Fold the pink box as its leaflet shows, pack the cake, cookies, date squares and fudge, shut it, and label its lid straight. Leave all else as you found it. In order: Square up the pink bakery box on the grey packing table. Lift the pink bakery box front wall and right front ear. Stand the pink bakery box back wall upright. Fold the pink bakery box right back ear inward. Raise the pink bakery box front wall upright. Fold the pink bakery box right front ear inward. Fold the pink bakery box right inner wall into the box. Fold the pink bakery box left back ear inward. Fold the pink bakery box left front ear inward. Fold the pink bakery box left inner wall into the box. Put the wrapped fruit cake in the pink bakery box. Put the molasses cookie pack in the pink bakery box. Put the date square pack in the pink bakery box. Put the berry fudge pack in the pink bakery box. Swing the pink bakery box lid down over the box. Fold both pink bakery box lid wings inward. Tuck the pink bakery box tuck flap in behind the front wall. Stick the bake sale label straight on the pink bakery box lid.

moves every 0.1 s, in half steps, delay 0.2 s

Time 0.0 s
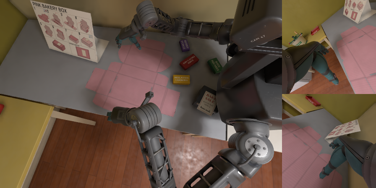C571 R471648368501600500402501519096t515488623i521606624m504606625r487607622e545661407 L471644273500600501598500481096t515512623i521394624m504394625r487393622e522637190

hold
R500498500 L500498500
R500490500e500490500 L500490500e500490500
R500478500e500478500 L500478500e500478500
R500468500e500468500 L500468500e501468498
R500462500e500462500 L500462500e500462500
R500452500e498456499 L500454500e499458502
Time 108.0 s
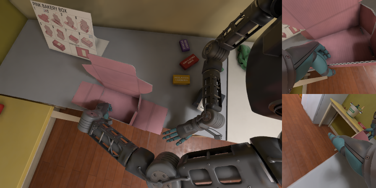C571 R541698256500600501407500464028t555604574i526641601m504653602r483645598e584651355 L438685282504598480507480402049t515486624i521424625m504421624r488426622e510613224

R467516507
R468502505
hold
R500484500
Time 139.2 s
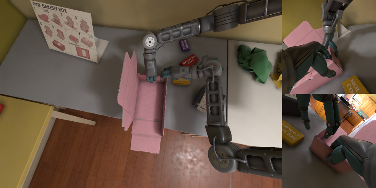C571 R503679337500600499503499400006t515540623i521561626m504560625r488557621e585620377 L525666330460591506590541487059t515490624i521416625m504416625r488416622e570643232

hold
Rt500516494i499490497m500496499 L500504500
Rt502526487i499484494m500493497r500498499 L500510500
Rt503529484i499482492m500492496r500497499 L501512498
Rt503530484i500481492m500491496 L501510498
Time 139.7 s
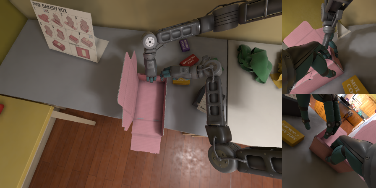C571 R503679337500600499503499400004t515541623i520561626m504560625r488557621e585620377 L525667331460591506590541487059t515490624i521416625m504416625r488416622e570643232

Rt503529485 L500508500
hold
hold
hold
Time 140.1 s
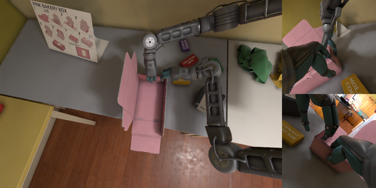C571 R503679337500600499503499400003t516542623i522561626m504559625r487557621e585620377 L525668330460591506590541487059t515490624i521416625m504416625r488416622e571643232

Rt501523489i498484494m501494497 L500506500
Rt500519492i498487496m501495498r501498500 L500514497
Rt500516493i499489496m500496498r500499500 L501518496
Rt500513495i500490497m500496499 L499516494
Rt500512495i500491497m500497499 L498514496
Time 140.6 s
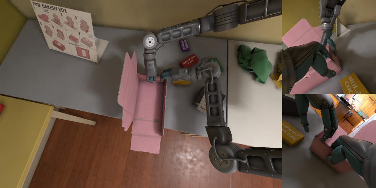C571 R503679337500600499503499400004t515541623i520561626m504560625r488557622e585620377 L525670330460591506590541487059t515490624i521416625m504416625r488416622e571644232

Rt500511496i500491498
Rt500510496i500492498
Rm500497499 L498512496
Rt500509497 Li499504501
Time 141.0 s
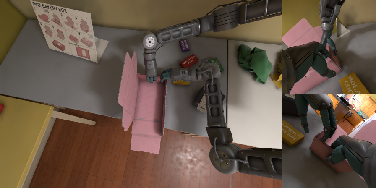C571 R503679337500600499503499400005t515541623i520562626m504560625r487558622e585620377 L525671330459591507590542487060t515490624i521414625m504416625r488416622e572644231

Ri500493498
Li499506501
Rm500498499 L498512496i499506500
L499518494
L499524492i500507500
L497530490e498498496
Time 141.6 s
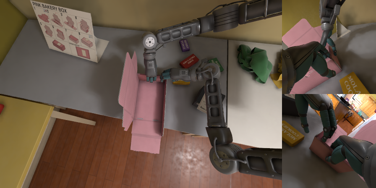C571 R503679336500600499503499400005t516541623i521562626m504560626r487558622e585620377 L525671330458591507590543487061t515490624i521413625m504416625r488416622e572644231

L496534489i500509500
L497538488i500510500
L496544486i499511500
Li499513501
